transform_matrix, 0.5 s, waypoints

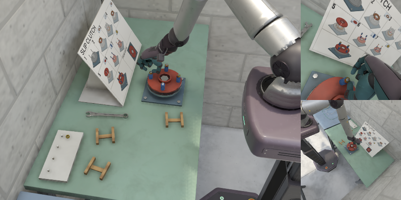R 485 -344 944, -1 0 -100, 96 -27 0, 10, tips 15 29 107, 18 64 108, 6 43 74, -9 40 66, -21 39 60. Base. Camera 307 680 1875, 12 -68 -73, -99 -17 0
matrix: 0.273 0.962 -0.005 0.485 0.962 -0.273 -0.001 -0.344 -0.002 -0.005 -1.000 0.944; gripper: 0.010; thumb: 0.015 0.029 0.107; index: 0.018 0.064 0.108; middle: 0.006 0.043 0.074; ring: -0.009 0.040 0.066; little: -0.021 0.039 0.060
base: 0.000 0.000 0.000

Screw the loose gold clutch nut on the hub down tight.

matrix: 0.271 0.962 -0.003 0.462 0.962 -0.271 -0.001 -0.333 -0.002 -0.003 -1.000 0.944; gripper: 0.009; thumb: 0.018 0.029 0.107; index: 0.017 0.063 0.107
base: 0.000 0.000 0.003
